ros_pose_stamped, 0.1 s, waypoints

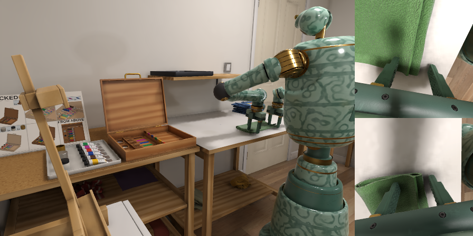R 353 -133 22, 9 0 -100, -100 0 -9, 56. L 338 85 23, 9 0 -100, -100 0 -9, 56. Base. Camera -506 1142 397, 83 -51 -23, -52 -85 0
right_pose: {position: {x: 0.3526, y: -0.1335, z: 0.0222}, orientation: {x: -0.707, y: 0.705, z: -0.033, w: 0.031}}
right_gripper: {position: 0.0559}
left_pose: {position: {x: 0.3379, y: 0.0850, z: 0.0229}, orientation: {x: -0.706, y: 0.707, z: -0.029, w: 0.032}}
left_gripper: {position: 0.0563}
base: {forward: 0.0000, left: 0.0000, turn_left: 0.000}

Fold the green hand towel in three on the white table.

right_pose: {position: {x: 0.3507, y: -0.1333, z: 0.0218}, orientation: {x: -0.707, y: 0.705, z: -0.035, w: 0.034}}
right_gripper: {position: 0.0557}
left_pose: {position: {x: 0.3338, y: 0.0854, z: 0.0225}, orientation: {x: -0.706, y: 0.706, z: -0.031, w: 0.033}}
left_gripper: {position: 0.0561}
base: {forward: -0.0002, left: 0.0000, turn_left: 0.000}
